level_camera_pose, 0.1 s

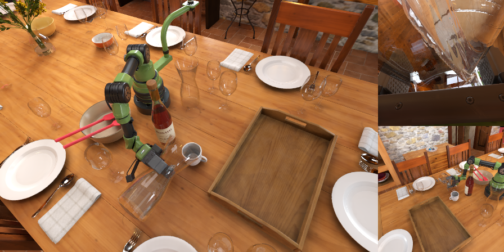R -128 626 297, 74 0 -67, 15 97 17, 84. Camera 1519, -6 79 61, 100 8 0
R468657324574500433515597517084

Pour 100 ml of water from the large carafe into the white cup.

R468655324575500434512598513074
